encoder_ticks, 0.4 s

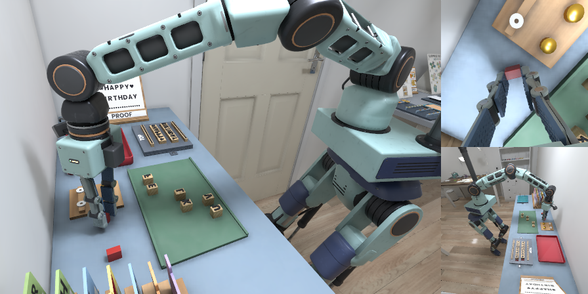R joints -29 70 -41 57 43 67 14, 673 127 36, -1 1 -100, -39 -92 -1, 23. Torso joints 359. Base. Camera 546 547 427, -21 -85 -48, -98 19 9
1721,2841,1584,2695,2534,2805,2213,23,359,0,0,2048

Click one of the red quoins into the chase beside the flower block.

1720,2833,1582,2696,2530,2812,2214,13,359,0,0,2048
